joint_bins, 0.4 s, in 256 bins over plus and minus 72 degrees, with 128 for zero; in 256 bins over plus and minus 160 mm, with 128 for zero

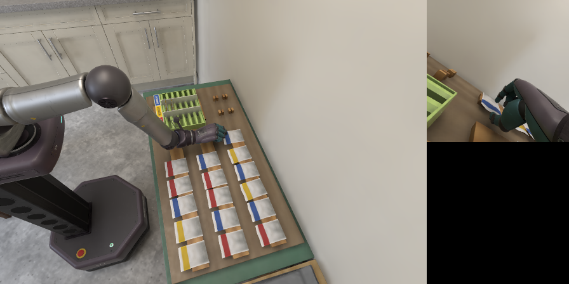R joints 11 76 12 88 -7 -64 -10, 726 2 49, 69 0 -72, 72 0 69, 12, tips 15 28 124, 16 67 125, 6 43 74, -10 40 66, -21 39 59. Torso joints 710. Base. Camera 519 -515 808, 18 54 -82, 96 -26 3

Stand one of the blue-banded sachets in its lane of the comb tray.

128 131 128 120 126 132 130 33 128 128 128 128 128 128 128 128 128 128 128 128 128 128 128 128 128 128 128
